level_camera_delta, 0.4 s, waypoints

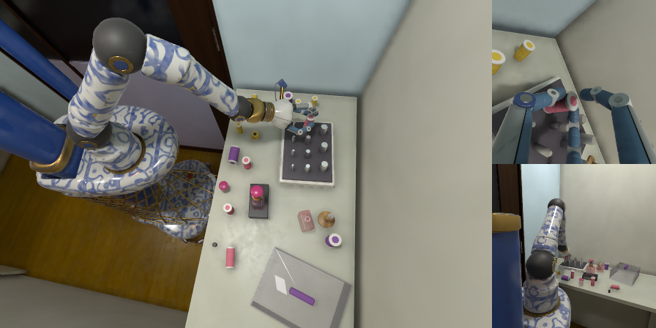R 139 704 427, 88 45 12, 33 -44 -83, 27, tips 0 -23 146, 17 10 144, -20 11 146. Base. Camera 831, -10 93 36, 99 10 0

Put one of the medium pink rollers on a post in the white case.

R501521500496500526499t500500500i500500500m500500500
